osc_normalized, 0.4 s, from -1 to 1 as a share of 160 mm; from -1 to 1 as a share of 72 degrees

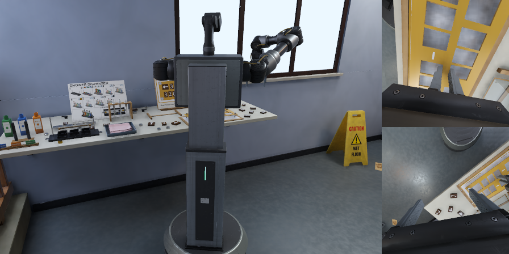R 471 -317 283, 0 0 -100, 0 100 0, 110. L 546 -9 44, 0 1 -100, 89 46 0, 16. Base. Camera -1440 -51 646, 94 9 -34, 10 -100 -1

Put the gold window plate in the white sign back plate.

[0.000, 0.000, 0.000, 0.000, 0.000, 0.000, -1.00, 0.004, -0.002, -0.042, 0.000, 0.000, 0.000, 1.00, 0.000, 0.000, 0.000]
